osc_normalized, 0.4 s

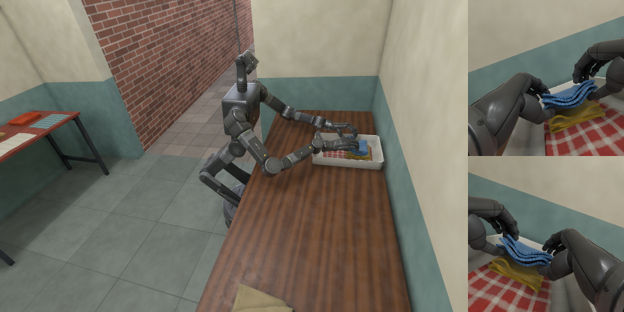R 665 -51 79, 63 40 -67, 73 -1 68, 34, tips 15 22 125, 21 71 125, 4 71 125, -13 71 121, -28 73 109. L 666 45 79, 62 -40 -67, -73 1 -68, 31, tips 15 -24 125, 21 -69 126, 4 -70 126, -12 -70 122, -27 -71 109. Base. Camera 499 -1392 986, -32 75 -58, 94 30 -13

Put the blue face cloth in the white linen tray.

[-0.019, -0.001, -0.008, -0.012, 0.023, 0.000, 0.14, 0.000, -0.012, 0.003, 0.000, 0.014, 0.002, 0.000, 0.010, 0.003, 0.000, 0.011, 0.000, -0.002, 0.007, 0.000, -0.019, 0.002, -0.002, 0.001, 0.014, 0.002, 0.16, -0.001, 0.010, 0.000, 0.000, -0.006, 0.000, 0.000, -0.007, 0.000, 0.000, -0.012, 0.000, 0.000, -0.012, 0.000, 0.000, 0.000, 0.000]
